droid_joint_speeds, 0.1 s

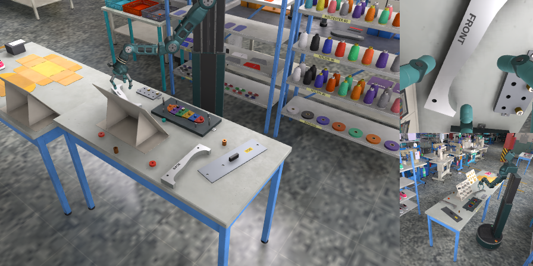R joints 73 33 64 15 -60 158, 267 -513 108, 0 1 -100, -60 80 0, 86, tips 0 -51 153, 44 26 152, -44 26 153. Torso joints 822. Base. Camera 2080 200 1204, -78 -10 -62, -11 99 -1

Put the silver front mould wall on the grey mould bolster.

[0.01, 0.01, -0.08, 0.02, 0.07, -0.03, 0.42, 0.000, 0.000, 0.000, 0.000, 0.000, 0.000, 0.000, 0.000, 0.000, 0.000, 0.000, 0.000, 0.00]
